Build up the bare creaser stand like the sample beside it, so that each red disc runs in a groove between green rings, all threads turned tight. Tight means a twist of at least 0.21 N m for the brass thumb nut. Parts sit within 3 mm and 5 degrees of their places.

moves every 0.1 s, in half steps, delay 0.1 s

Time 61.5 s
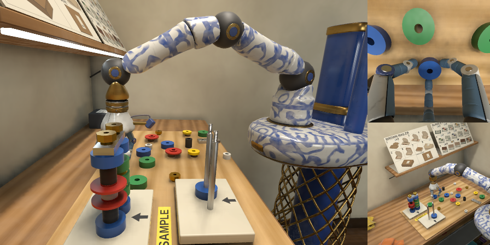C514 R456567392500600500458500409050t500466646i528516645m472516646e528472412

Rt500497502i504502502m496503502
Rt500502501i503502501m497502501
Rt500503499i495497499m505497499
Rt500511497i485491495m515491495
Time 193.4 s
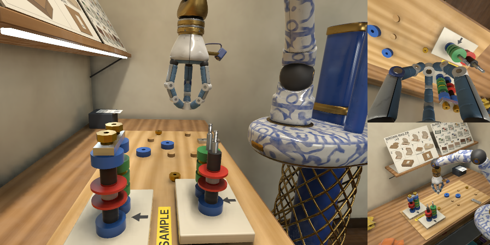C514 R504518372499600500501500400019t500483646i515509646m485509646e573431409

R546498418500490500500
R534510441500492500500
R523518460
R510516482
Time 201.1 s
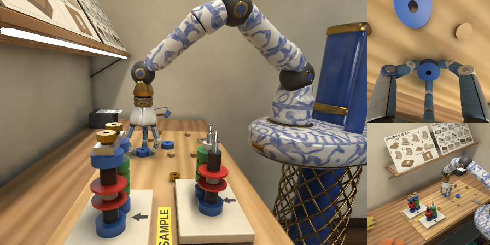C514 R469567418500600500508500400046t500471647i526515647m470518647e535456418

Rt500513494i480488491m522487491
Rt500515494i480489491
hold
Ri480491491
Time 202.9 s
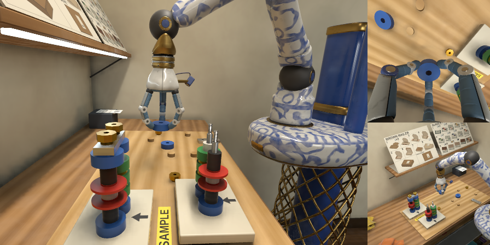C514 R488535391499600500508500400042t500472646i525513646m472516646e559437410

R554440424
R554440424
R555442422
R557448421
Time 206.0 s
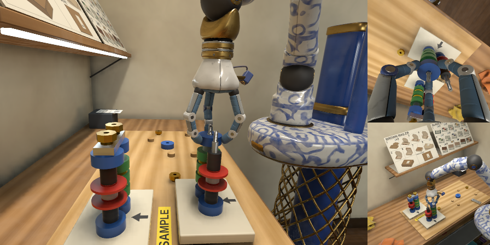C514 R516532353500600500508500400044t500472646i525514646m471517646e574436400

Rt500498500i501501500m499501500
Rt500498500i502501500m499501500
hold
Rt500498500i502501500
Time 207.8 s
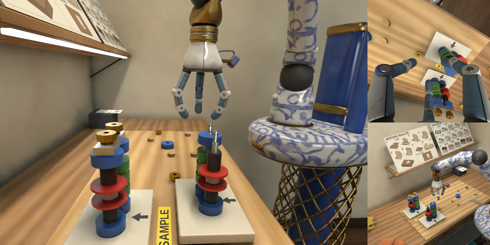C514 R510523372500600499498499400058t500464646i532518647m468519646e575430409

R469534596501518501500
R469540593501518499500
R469542593501516499500
R469538593501516501500
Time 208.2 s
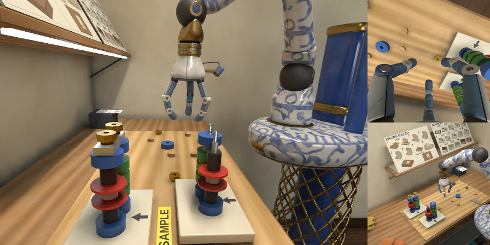C514 R503530392500600500485500401058t500463646i532518647m468519646e571429414

R470536595501518501500e470510510
R470534595500518500500e466512508
R469536596500516500500
R469536593501516501500
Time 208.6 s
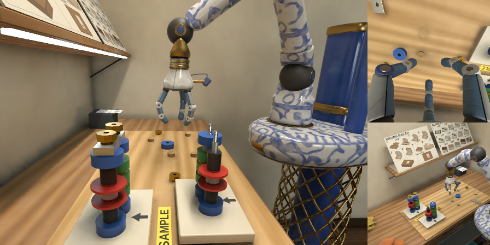C514 R496538412501600500472500404058t500463646i532518647m468519646e564431417

R470542592501516501500
R473550578501516501500
R479556564501514501500
R486552540500510500500
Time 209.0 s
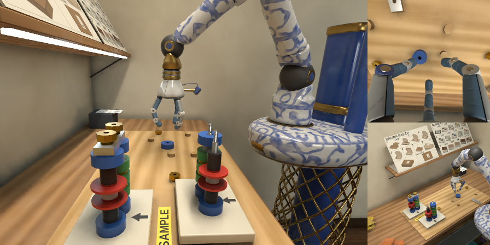C514 R490548431500600500461500408058t500463646i532518647m468519646e553436421

R496540518500506500500
R499524504
R500512500
R500504500
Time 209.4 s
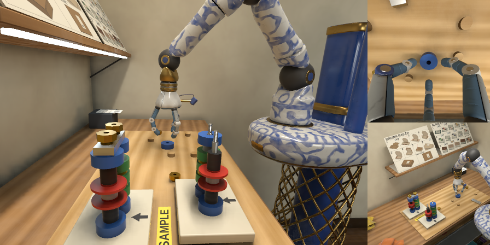C514 R488557437500600500456500410058t500463646i532518647m468519646e547441422

hold
hold
hold
hold
R500510500
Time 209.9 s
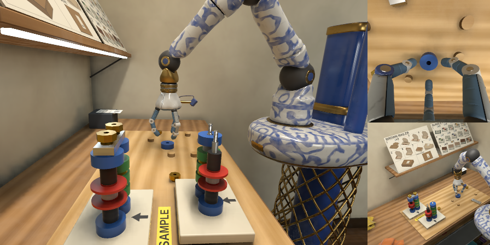C514 R488557437500600500456500410058t500463646i532518647m468519646e547441422

R499522501
R499534501
R499540501t500502500i498499500m502498500e479522493
R501534501i496498499m503498499
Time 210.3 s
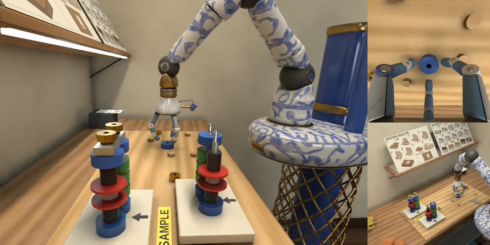C514 R487563437500600500456500410058t500464646i532518647m468519646e544443422

R500522500t500507498i489494497m510494497
R501512501t500501500i498499500m502499500
R500504500t500506499i493496498m508496498
Rt500497502i503502502m497502502
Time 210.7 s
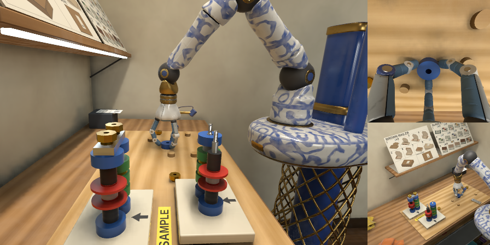C514 R487567437500600500456500410048t500467645i527516646m473516645e542446421

Rt500498501i502501501m498501501
Rt500504499i494497499m506497499
Rt500513496i484491494m516491494
Rt500517494i479488491m521488491
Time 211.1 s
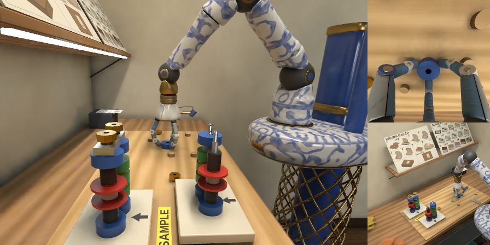C514 R487567437500600500456500410045t500468646i526515646m474515646e542446421

hold
Rm518489492
Rt500514495
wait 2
R500480500
R501460499
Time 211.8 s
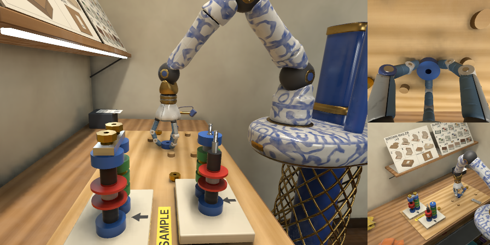C514 R487567437500600500456500410043t500470646i525514646m475515646e542446421

R506438486500504500500
R510428468500508500500
R517430441500510500500
R523438421500512500500
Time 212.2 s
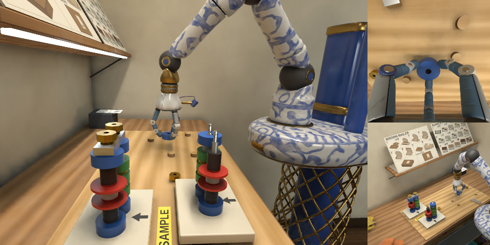C514 R488556434500600500454500411043t500470646i525514646m475515646e549440420

R526446410500514500500e555478465
R526452407500514500500e552484465
R527454405500514500500
R527454405499514499500
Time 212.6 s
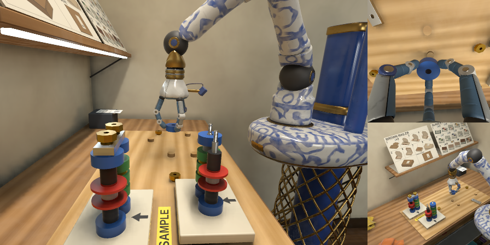C514 R494544416499600500445500416043t500470646i525514646m475515646e561434414

R527454408499514499500
R527456408499514499500
R526452407500514500500
R527450408500514500500
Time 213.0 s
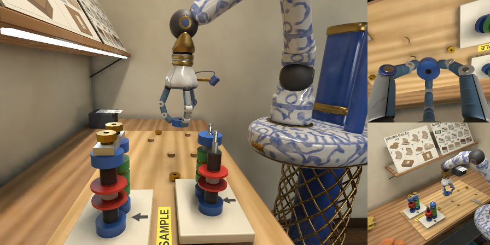C514 R500534396500600500437500422043t500470646i525514646m475515646e570432409

R527448411499514499500e530502476
R526446410499514499500
R527450408500514500500
R527456408500514500500
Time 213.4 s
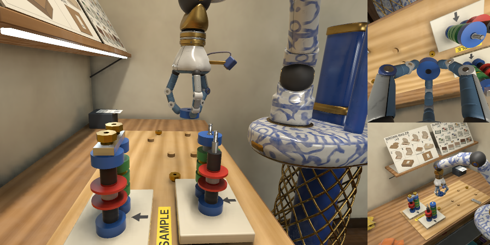C514 R506523376500600500429500429042t500470646i525514646m475515646e576432405

R527466405497514500500
R529476401497514500500
R529488404500514500500
R527500411500512500500
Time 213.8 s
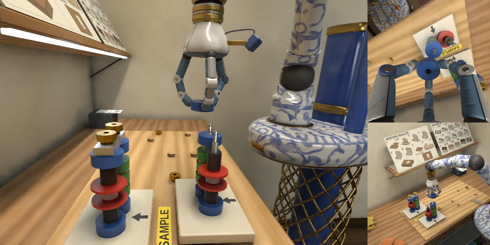C514 R512515356500600500422500437042t500470646i525514646m475515646e579435398

R520512432499508499500
R510518459497506500500i481491492m517488492e503522472
R504518482e504512484
R503510494
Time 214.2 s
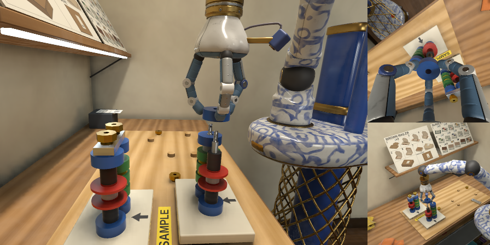C514 R516517341500600500418500443042t500470646i525514646m475514646e579441390

hold
R499500501
hold
hold
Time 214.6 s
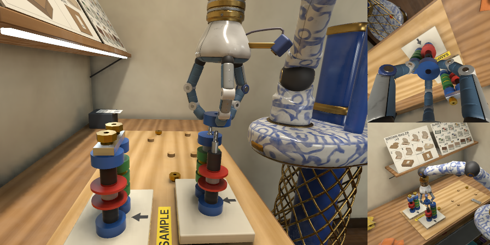C514 R516518340500600500418500443042t500470646i525514646m475514646e580442390

R500510503
R501522501
R500530500
R499532499
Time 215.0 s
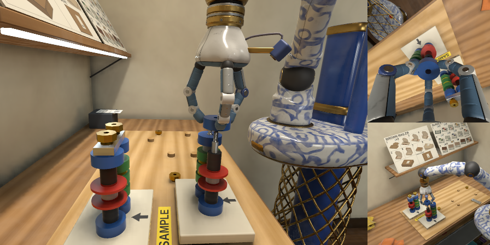C514 R516521341500600500418500443042t500470646i525514646m475514646e580442389

R500532500
R501534501
R501530501
R500524500i482489492m518489492
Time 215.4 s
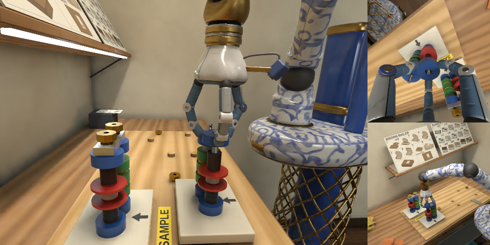C514 R516528340500600500418500443042t500470646i525514646m475514646e579444388

R500512500
hold
hold
R500500500t500511496i486492494m513492494
Rt500504499i495497499m505497499
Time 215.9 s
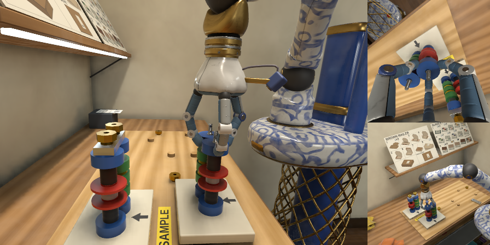C514 R516532340500600500418500443042t500469646i525514646m475514646e579445387

R500498500t500499500i501500500m499500500
Rt500499500i501501500m499501500
Rt500498500i501501500m499501500
Rt500498500i501501500m498501500
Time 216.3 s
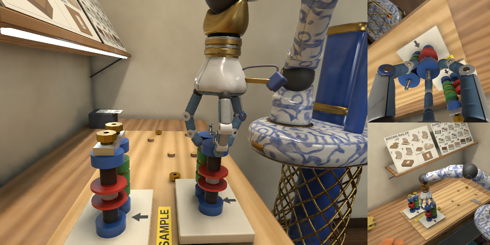C514 R516532340500600500418500443047t500468646i527515646m473515646e579445387

Ri502501500
Ri501501500
Ri502502500m498501500
Rt500499500i502502500
Rm498501500
hold
Ri501500500m499501500
R499496501t500497500i503502500m497502500
